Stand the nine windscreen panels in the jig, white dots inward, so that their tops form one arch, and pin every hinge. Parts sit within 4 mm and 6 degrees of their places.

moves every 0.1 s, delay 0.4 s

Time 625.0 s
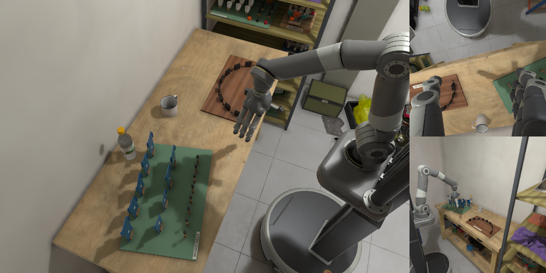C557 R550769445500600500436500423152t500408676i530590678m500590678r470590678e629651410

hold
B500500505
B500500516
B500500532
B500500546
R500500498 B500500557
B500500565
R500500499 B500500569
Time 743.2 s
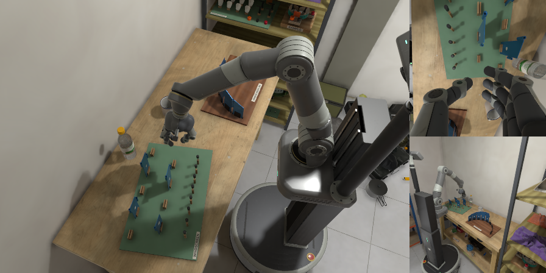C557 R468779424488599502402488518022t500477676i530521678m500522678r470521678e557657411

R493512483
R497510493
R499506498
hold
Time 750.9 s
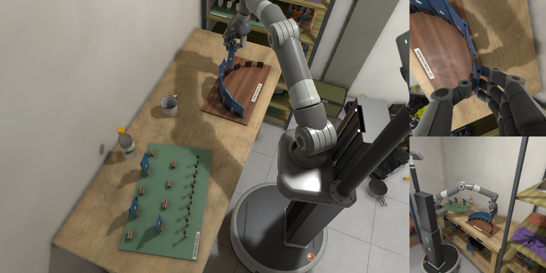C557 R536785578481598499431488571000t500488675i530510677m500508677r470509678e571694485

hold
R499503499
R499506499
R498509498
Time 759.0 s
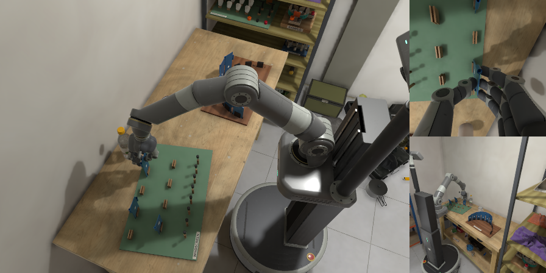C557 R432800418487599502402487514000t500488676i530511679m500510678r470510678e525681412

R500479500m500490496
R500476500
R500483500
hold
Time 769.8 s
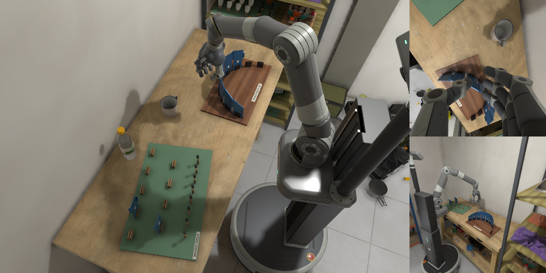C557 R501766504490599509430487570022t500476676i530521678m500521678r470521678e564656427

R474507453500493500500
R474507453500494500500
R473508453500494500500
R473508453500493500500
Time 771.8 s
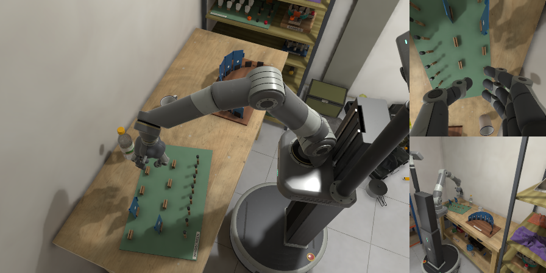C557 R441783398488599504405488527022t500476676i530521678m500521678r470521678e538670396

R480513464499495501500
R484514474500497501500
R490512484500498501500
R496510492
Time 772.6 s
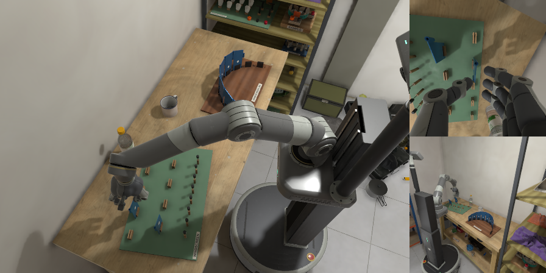C557 R425793368488599502402488514022t500476676i530521678m500521678r470521678e523688384

R502526502t500504500i500495500m500495500r500494500
R501528502t500504500i500495500m500495500
R500521500t500504500i500495500m500495500r500494500
R500512500t500504500i500495500m500495500r500494500
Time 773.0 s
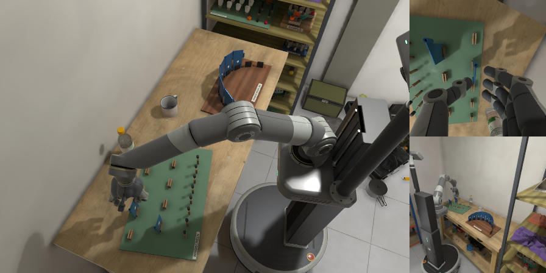C557 R425796368487599502402487514021t500477676i530521678m500521678r470521678e523689384

R500506500t500504501i500495500m500495500r500494500
R499502501t500504501i500495500m500495500r500494500
Rt500504500i500495500m500495500r500495500
Rt500506500i500495500m500495500
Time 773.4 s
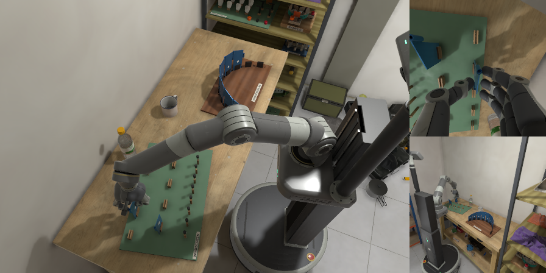C557 R425805369488599502402488514010t500481676i530515678m500515678r470514679e521693383

Rt500506500i500496500
Rt500504498i500498499m500498499r500497498
Rt500509495i500496497m500496497r500493496
R500499500t500515492i500492496m500492496r500490495
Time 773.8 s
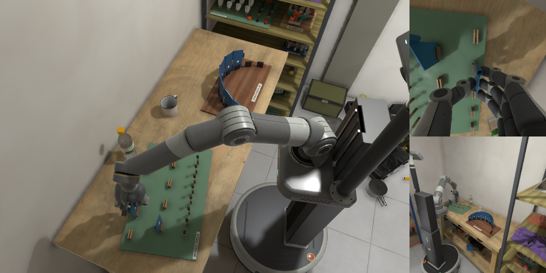C557 R425806369487599502402487514001t500485676i530510678m500509678r470508679e520693383

R500496500t500516492i500491496m500492496
R500491500m500492497
R500486500
R500480500i500493497r500491496
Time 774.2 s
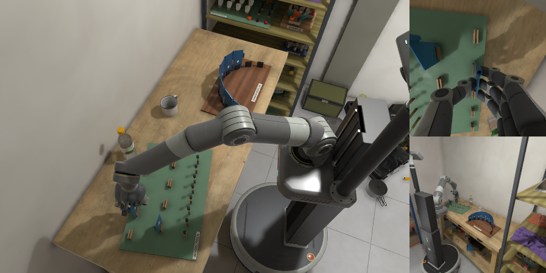C557 R425806369488599502402487514000t500487675i530508678m500508677r470507678e520693383

R501477500
R500484500
hold
hold
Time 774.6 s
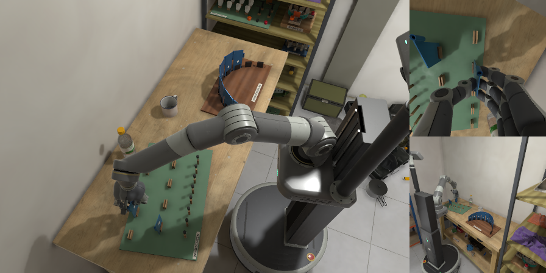C557 R425800369487599502402487514000t500488675i530508677m500508677r470507678e522690384

hold
hold
R506493503
R513486507
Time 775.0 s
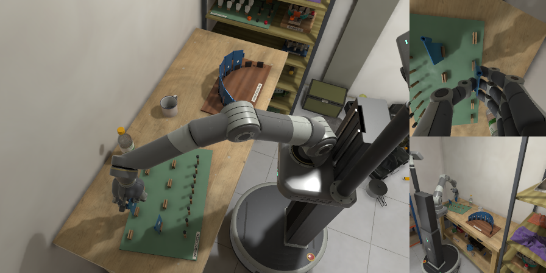C557 R425796369487599502402487514000t500488675i530508677m500508677r470507678e523689384

R523477515499501500500
R531472523499502500500
R534473530500504500500
R536478534500506499500
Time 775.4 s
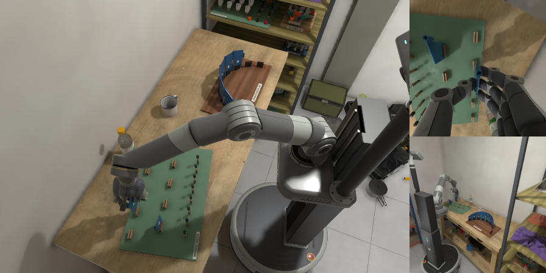C557 R427793370487599502402487514000t500488675i530508677m500508677r470507678e526685385

R536484538499507499500
R535488542499507499500
R534492543499508499500
R533494543499509499500
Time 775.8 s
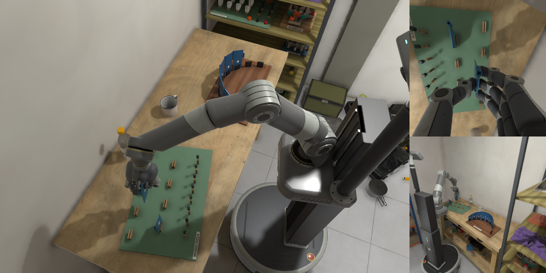C557 R442782382487599502403487520000t500488675i530508677m500508677r470507678e539670391

R532496543499509499500
R532496544500509499500
R533497545500509499500
R532497544499509499500
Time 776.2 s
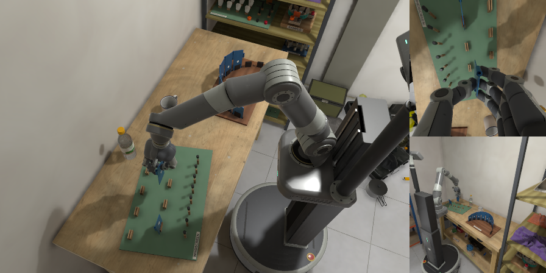C557 R457778401487599501406487532000t500488675i530508677m500508677r470507678e552660399

R532497544499509500500
R533497544499509500500
R533496544499509500500
R532496544500509499500
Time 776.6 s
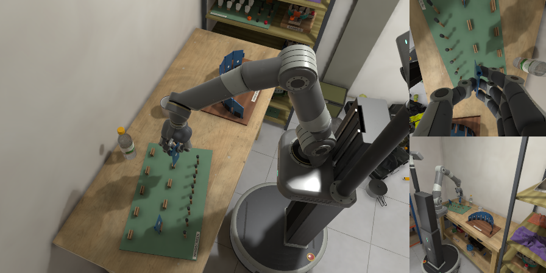C557 R472776421487599502411488545000t500488675i530508677m500508677r470507678e563655406

R532497544500509499500
R532497544499509500500
R532497544499509500500
R532497544499509500500
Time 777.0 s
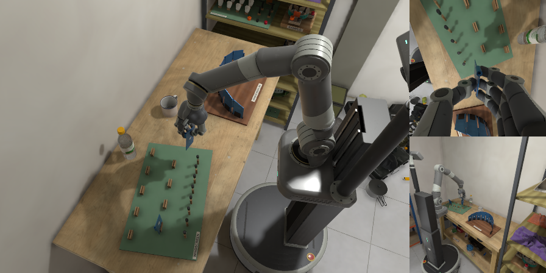C557 R486775441487599502419488557000t500488675i530508677m500508677r470507678e572651411

R532497544500509500500
R532497544500509500500
R532496544500509500500
R532496544500509500500
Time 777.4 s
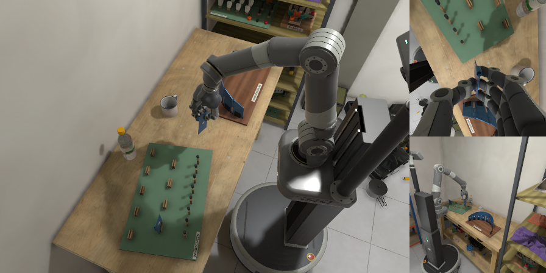C557 R501774461487599502427489568000t500488675i530508677m500508677r470507678e579650414

R532497544499509500500
R533497544499509500500
R532497544500509500500
R532497543500509500500
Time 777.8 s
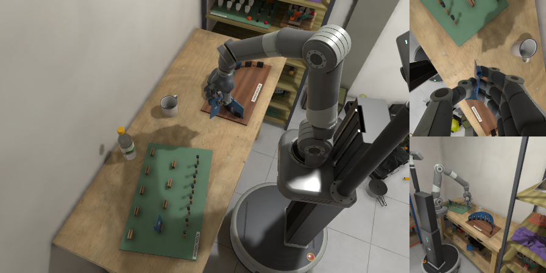C557 R515772480486599503438489577000t500488675i530508677m500508677r470507678e581649418

R532497544500509501500
R532497544500509501500
R533497544500510500500
R532497544500509500500e486509521
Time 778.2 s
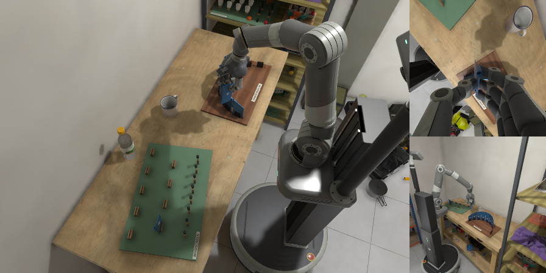C557 R530771500486599503449490586000t500488675i530508677m500508677r470507678e579651423

R532497544500509501500
R532497544500509501500
R533497544500509501500
R532498545500509501500
